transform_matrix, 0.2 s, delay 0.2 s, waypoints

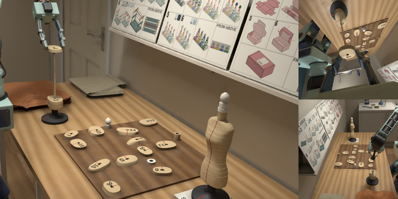R 338 250 326, -1 -69 -72, 100 -2 0, 55. Base. Camera -115 -1189 634, 51 79 -33, 85 -52 7
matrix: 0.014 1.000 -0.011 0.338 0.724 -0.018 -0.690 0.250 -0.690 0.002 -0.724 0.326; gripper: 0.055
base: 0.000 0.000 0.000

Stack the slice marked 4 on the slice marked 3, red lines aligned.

matrix: 0.014 1.000 -0.011 0.338 0.724 -0.017 -0.690 0.250 -0.690 0.002 -0.724 0.316; gripper: 0.050
